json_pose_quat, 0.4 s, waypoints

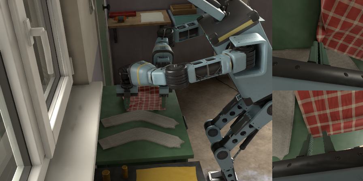R 434 139 134, 3 0 -100, -8 -100 0, 26. L 631 142 135, 7 0 -100, -100 -4 -7, 2. Base. Camera 568 1636 1058, 0 -87 -49, -100 3 -6
{"right": {"position": [0.434, 0.139, 0.134], "rotation": [0.001, 0.999, -0.041, 0.013], "gripper": 0.026}, "left": {"position": [0.631, 0.142, 0.135], "rotation": [0.024, -0.722, 0.691, -0.027], "gripper": 0.002}, "base": [0.000, 0.000, 0.000]}

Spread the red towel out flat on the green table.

{"right": {"position": [0.433, 0.139, 0.117], "rotation": [0.001, 0.999, -0.041, 0.018]}, "left": {"gripper": 0.001}}
